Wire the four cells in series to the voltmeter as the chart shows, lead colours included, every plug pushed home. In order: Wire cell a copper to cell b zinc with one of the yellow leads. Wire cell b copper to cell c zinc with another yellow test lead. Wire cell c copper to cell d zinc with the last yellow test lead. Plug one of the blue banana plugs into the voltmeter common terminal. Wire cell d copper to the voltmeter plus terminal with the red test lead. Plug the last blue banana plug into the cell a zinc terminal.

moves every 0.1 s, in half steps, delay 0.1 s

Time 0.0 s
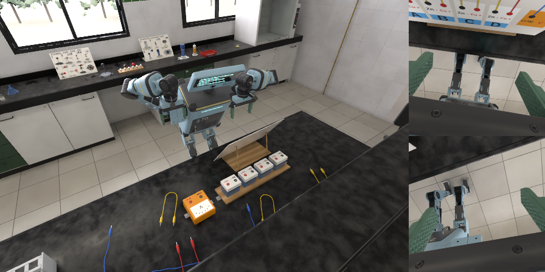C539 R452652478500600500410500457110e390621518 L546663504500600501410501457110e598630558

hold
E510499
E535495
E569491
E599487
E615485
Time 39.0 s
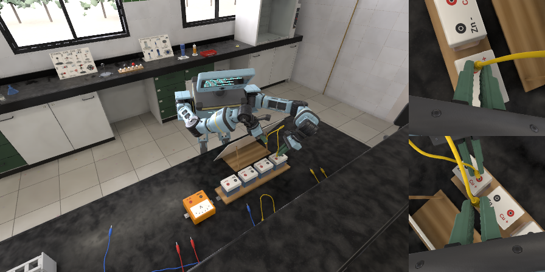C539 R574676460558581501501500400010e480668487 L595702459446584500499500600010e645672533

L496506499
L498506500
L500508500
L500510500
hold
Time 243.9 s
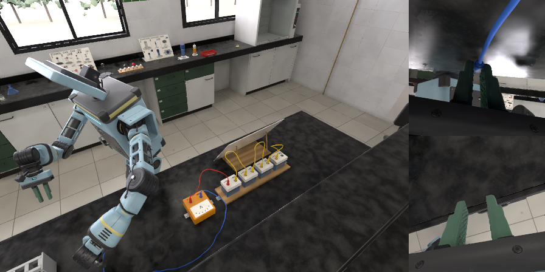C539 R303697393525586456411502455026e276695478 L377722367487568572401491491011e433650377

R455498546498480494500 L499450472464524528500
R455502546499482496500 L499446464462524530500
R454500544498486494500e450506540 L497436456464526528500
R454500544498486494500e447502545 L497428450465528527500
R452500546498488494500e458506546 L493420446464528525500
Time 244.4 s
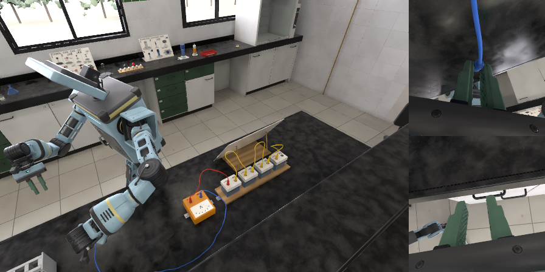C539 R289697406537583459420506440026e264698489 L377704355480586547409466525011e443644381

R454498544495488494500e458502549 L486414441462528527500
R455502546495490494500e453498556 L484414438464530525500
R454502544495490494500 L481410437465532524500
R454502544494490492500 L477406438464532523500
R457504545494490492500 L475410437464530523500
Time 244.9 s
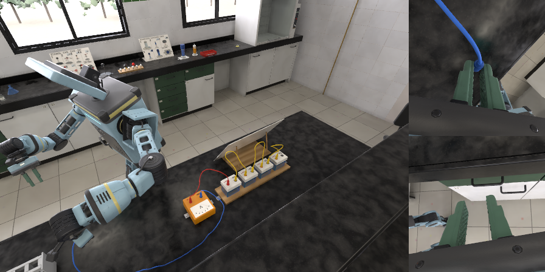C539 R277698419546578458426507433026e254699503 L372680338470592524431462561011e442637382

R458502543492490494500 L471408438463530524500e478468495
R460504542492492494500 L469412439461532522500
R461506541491492492500 L468418443463532521500
R463510540488492492500 L467430449463530521500
R467510536485492489500 L468442453461530522500
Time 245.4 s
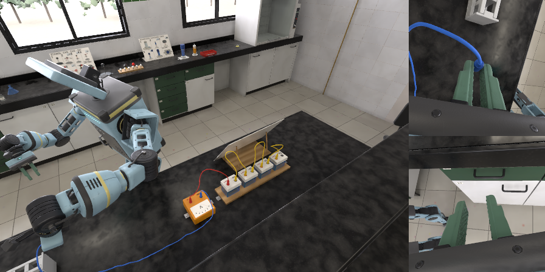C539 R267699429554572456432506427026e251702516 L364659324456590505457474587011e435631380

R472512532482494489500 L472456461460530521500
R480516522480494488500 L477478470460528521500
R488518513480496488500 L483496480462524520500
R495514507486498493500 L491504489475514514500
hold
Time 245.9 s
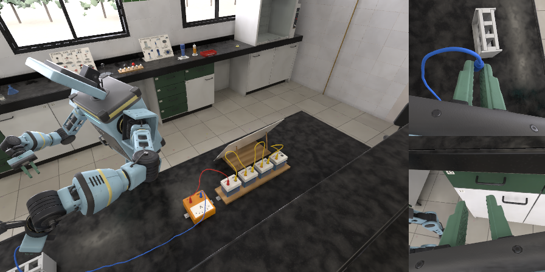C539 R263703434563558448436500423026e254707525 L359654317441580488481501598011e438633381

hold
hold
hold
hold
hold
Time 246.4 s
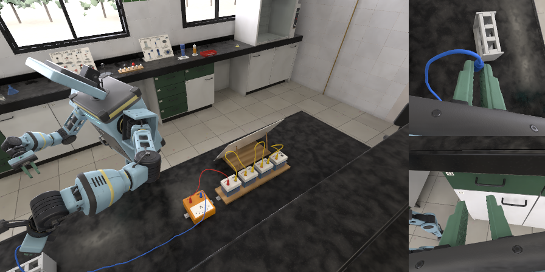C539 R263703434563558448436500423026e254707525 L359654317441580488481500598011e439633381

R503500500 L500500500500502500500
hold
hold
hold
B497501501
B487505505
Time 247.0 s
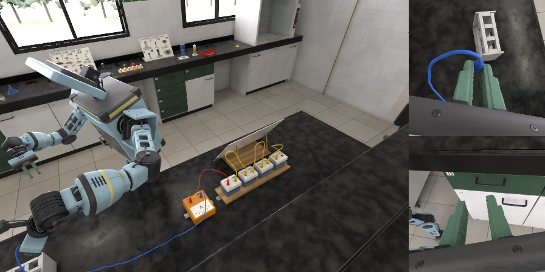C539 R263703434563558448436500423026e254707526 L359654317441580489482500598011e439633381

B474511510
R508496504500498500500 B462516515
B452520519
B446522521
B444523522
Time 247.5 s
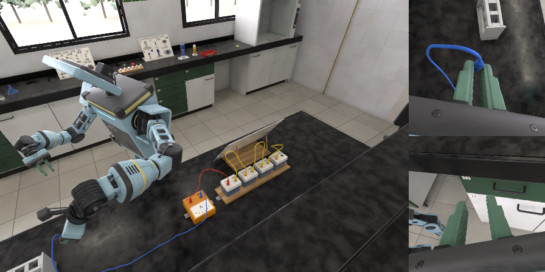C539 R287703439566558452441500419026e273707530 L390654328441580485476500597011e466633396

B447522521
B452520519
B460516516
B471512512
B485506506
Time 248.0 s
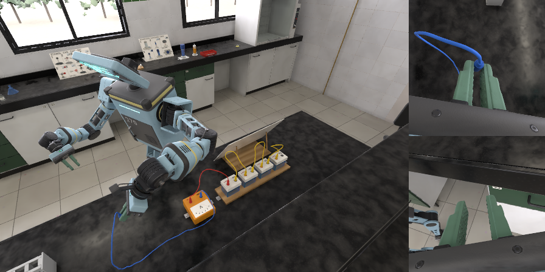C539 R315702448569558456447500415026e294707536 L425654344442579481470501595011e495633416

B494503503
B490506504
B478514509
B464521515
B454526519
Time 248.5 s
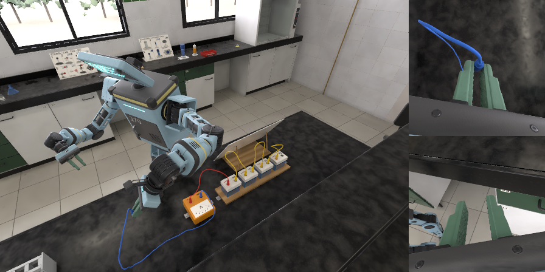C539 R329703450571558459450501413026e303707538 L443654350443580480467500594011e508633424

B449529521
B447530521
B449529520
B455527518
B463522516
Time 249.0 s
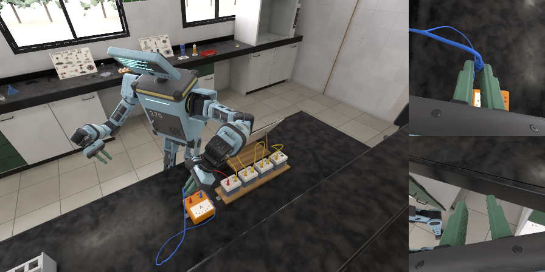C539 R360703459573558464456500410026e330707546 L480654367444579475460501592011e543633447

B473515511
B486508506
B494504503
B493506504
B484513508
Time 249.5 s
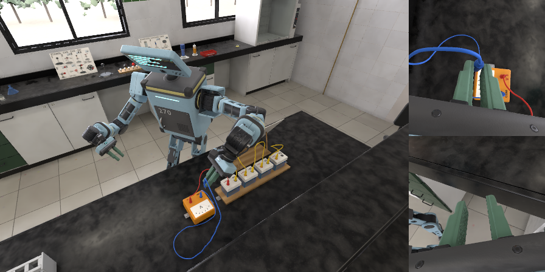C539 R370703462574558466458501409026e339707548 L492654373446580474458500591011e554633455

B474521512
B465527516
B460530519
B458532520
B458532520
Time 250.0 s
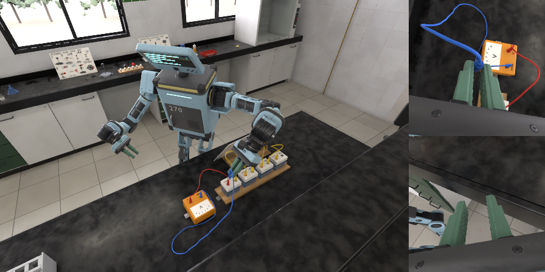C539 R400703470576558471465500406026e360707552 L528654389447580470452500588011e580633473

B459531519
B463528517
B469524515
B477518511
B486511507
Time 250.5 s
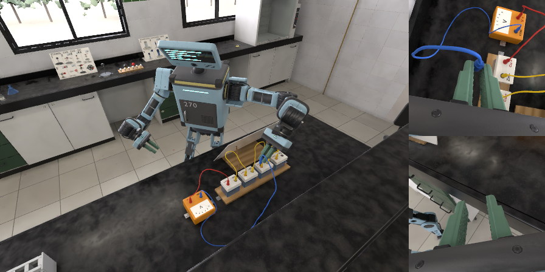C539 R424702478578558475470500405026e380707558 L557654405449579467447500585011e605633492

B495504503
B496504502
B491509505
R503498501 B484517508
B478523512
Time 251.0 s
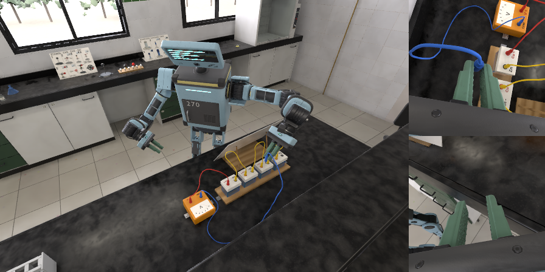C539 R429703478579557477471501404026e387707559 L562654407450580467446501584011e613633497

B472528514
B469532516
B467534517
B466534517
B467533517
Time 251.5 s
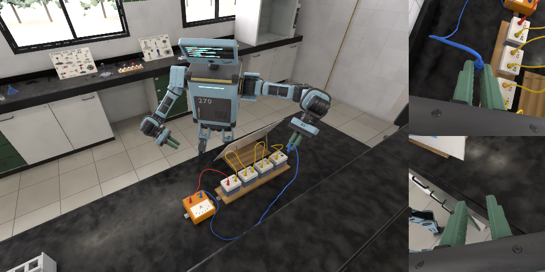C539 R460703487580558482478500403026e409707564 L598654425452580463440500580011e638633515

B469531516
B473527514
B478522512
B483517509
B489511506
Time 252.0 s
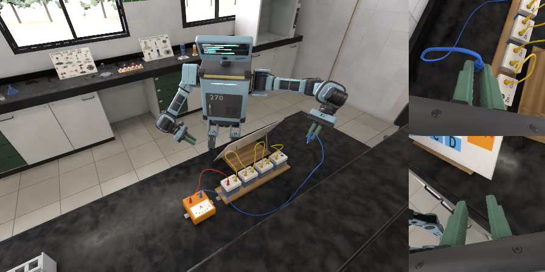C539 R479703494580558485482500402026e427707569 L620654438453579461437500577011e658633532

hold
hold
hold
hold
hold
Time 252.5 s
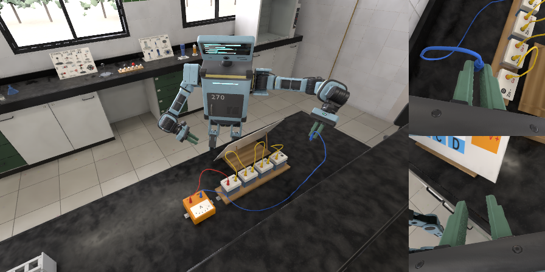C539 R480703494580558486482500402026e428707569 L621654439454580461436500577011e660633533

hold
hold
hold
hold
hold
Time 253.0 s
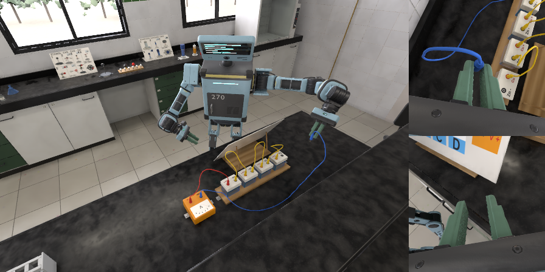C539 R480703494580558486482500402026e428707569 L621654439454580461436500577011e660633533

hold
hold
L480522524507518503500
L461548550513536504500
L460572565511542502500
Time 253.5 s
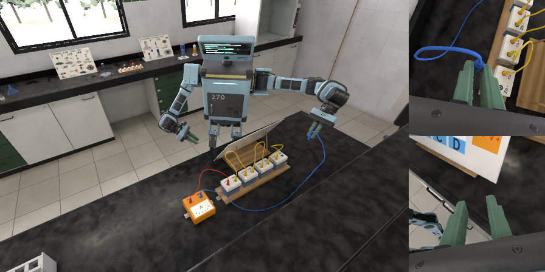C539 R481703494580558486482500402026e428707569 L616661446447581474450495587011e660635533

L466584566505542503500
L476592564501544504500
L483594560498546502500
L492590553496546501500e511522512
L498586543494548501500
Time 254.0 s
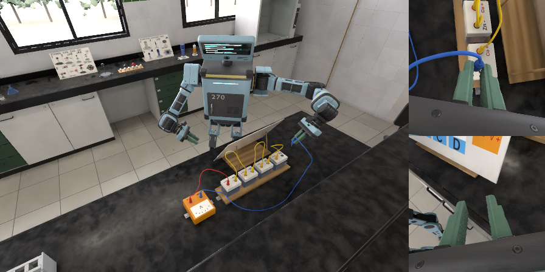C539 R481703494580558486482500402026e428707569 L611685462439579497490496599011e665644538

L504576532492548502500
L504562522492546500500
L502536510496528499500
L500512502498510500500
hold
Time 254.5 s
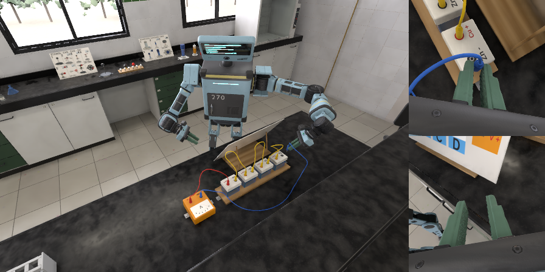C539 R481703494580558486482500402026e428707569 L612696466439579510517500599011e663648535

hold
L500500500
hold
L490506500
L479514498
L473520497
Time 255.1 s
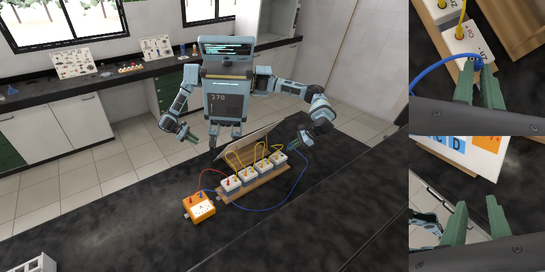C539 R481703494580558486482500402026e428707569 L609698466439579510516500599011e663648535

L473520497
L479518498
L492516500
L500510500
hold
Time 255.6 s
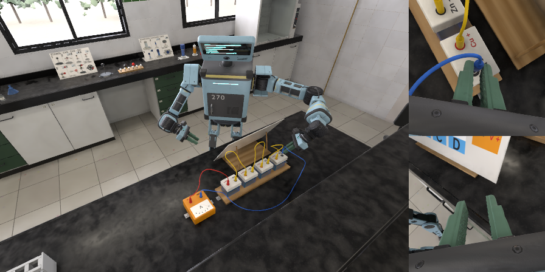C539 R481703494580558486482500402026e428707569 L605702465439579510516500599011e662650533

hold
L502502500
L502506502
L500508502
L498506500
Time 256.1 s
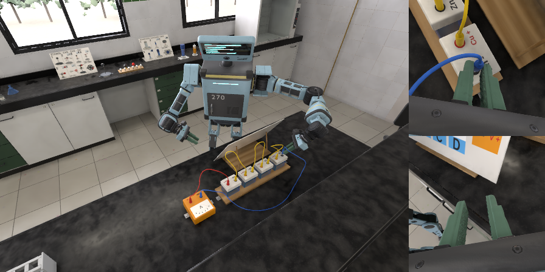C539 R481703494580558486482500402026e428707569 L606703465439579510516500599011e662650534

L496506499
L496506501
L496508501
L498510500
hold
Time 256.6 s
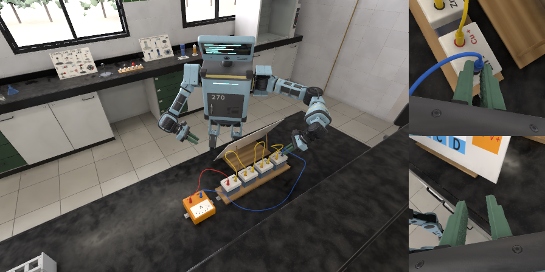C539 R481703494580558486482500402026e428707569 L606704465439579510516500599011e661651533

hold
hold
L500510500502500510500
L502514500503500516500
L498514500502500498500
L494510501498500480500e495484493
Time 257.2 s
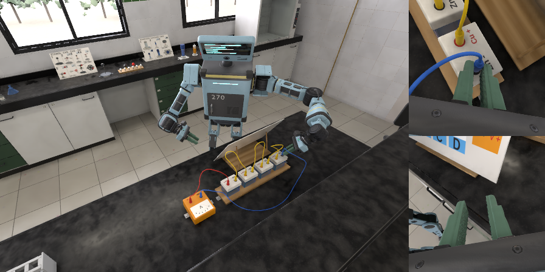C539 R481703494580558486482500402026e428707569 L606706465434574511516500599011e661652533

L496512501499500494500
L498516500503500514500
L498518500501500504500
L494520501497500486500
L494522501498500490500
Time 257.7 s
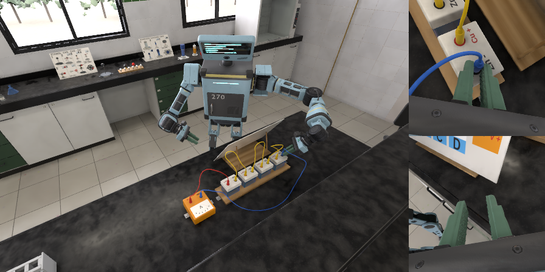C539 R481703495580558486482500402026e428707569 L606706465437577510516500599011e661651533

L496524501503500504500
L496528501
L494524501502502498500
hold
L494522501
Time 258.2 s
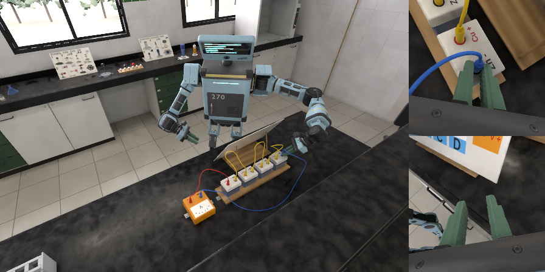C539 R481703495580558486482500402026e428707569 L606707465436576510516500599011e661652533

L496514501501500494500
L498506500500500492500
L498500500
L498498500499500496500
hold
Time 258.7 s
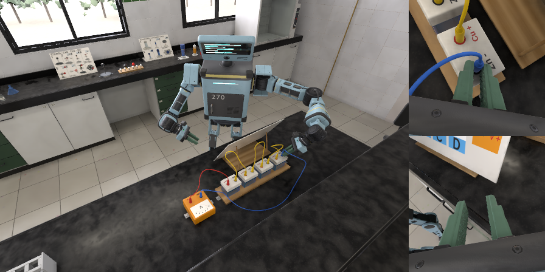C539 R481703494580558486482500402026e428707569 L606707465439578510516500599011e661651533

hold
hold
hold
L500498500500500500516
hold
hold
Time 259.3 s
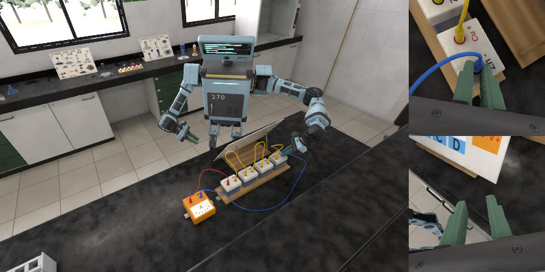C539 R481702494580558486482500402026e428707569 L605707465439579510516500599019e661651533

hold
L514486499
L536458495
L553432492
L559420490502498502500
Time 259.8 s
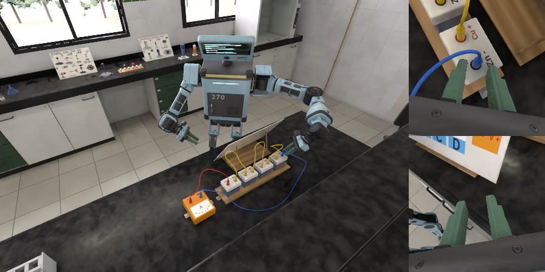C539 R481703494580558486482500402026e428707569 L610701464439579510516500599027e662649534

L560418503507494503500e509472513
L559418521511486504500
L562426537509484502500
L566442546504486501500
L566458544498488498500
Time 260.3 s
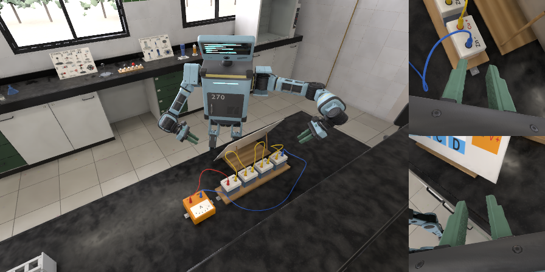C539 R481703494580558486482500402026e428707569 L629678470436577507505495600027e668644543

L563472539491488496500
L548486525491492496500
L523496512495496497500
hold
L498500498
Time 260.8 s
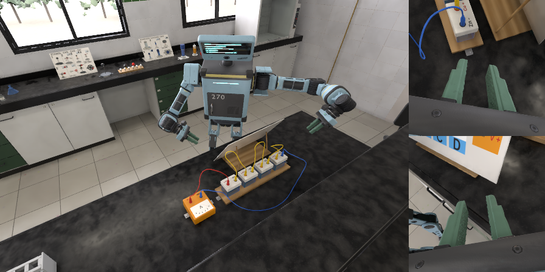C539 R481703494580558486482500402026e428707569 L639674476438579499498500600027e673644553

hold
hold
hold
hold
hold
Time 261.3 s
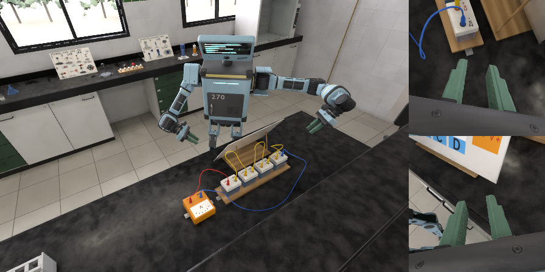C539 R481703494580558486482500402026e428707569 L639674476438579499499500600027e673644553

hold
hold
hold
hold
hold
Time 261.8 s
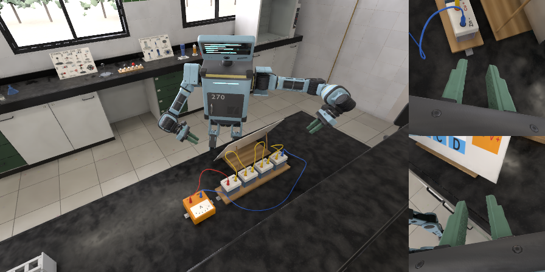C539 R481703494580558486482500402026e428707569 L639674476438579499499500600027e673644553

done
